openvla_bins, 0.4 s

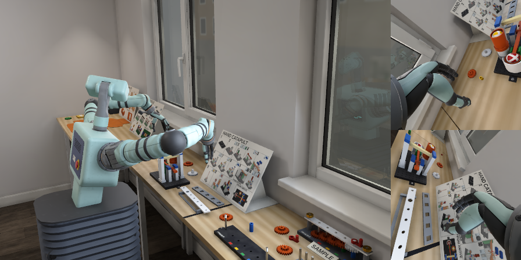R 58 133 1724, 3 96 27, 26 -27 93, 40, tips 13 13 104, 18 66 106, 3 65 105. L -207 0 2222, 3 96 27, -100 2 5, 57, tips 12 -5 105, 18 -74 105, 3 -74 105. Base. Camera 816, -3 -96 -27

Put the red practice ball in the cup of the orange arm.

done
